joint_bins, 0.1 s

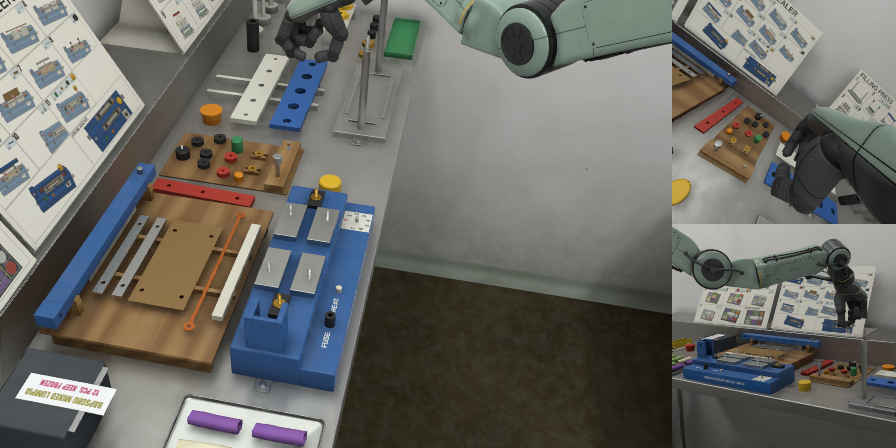R joints -9 49 52 25 -73 -44, 807 211 202, 0 -1 -100, 63 78 0, 4, tips 23 39 128, 24 73 130, 8 52 90, -13 48 80. Torso joints 811. Base. Camera -301 742 855, 67 -36 -65, -45 -89 4

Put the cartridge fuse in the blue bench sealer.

125 128 128 128 128 128 10 128 128 128 128 128 128 128 128 128 128 128 128 128 128 128 125
